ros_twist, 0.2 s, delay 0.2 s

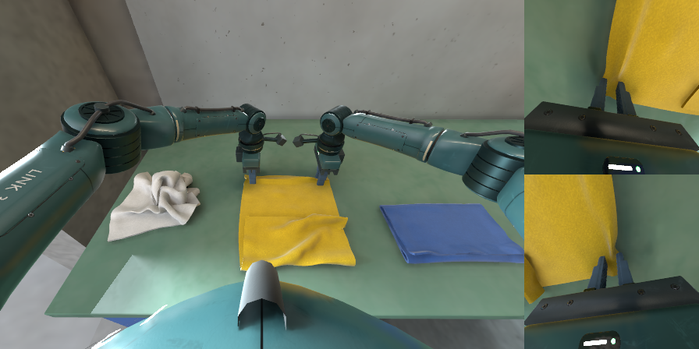R 559 -184 816, 1 -1 -100, 100 -1 1, 18. L 567 29 816, 0 0 -100, -100 0 0, 18. Base. Head 0 45. Camera 110 0 1286, 71 0 -71, 0 -100 0

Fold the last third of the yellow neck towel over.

right_twist: {linear: {x: -0.014, y: 0.000, z: -0.002}, angular: {x: 0.00, y: 0.00, z: 0.00}}
right_gripper: {position: 0.011}
left_twist: {linear: {x: -0.013, y: 0.002, z: 0.003}, angular: {x: 0.00, y: 0.02, z: 0.00}}
left_gripper: {position: 0.011}
cmd_vel: {linear: {x: 0.000, y: 0.000}, angular: {z: 0.00}}
head: {pan: 0.00, tilt: 0.00}
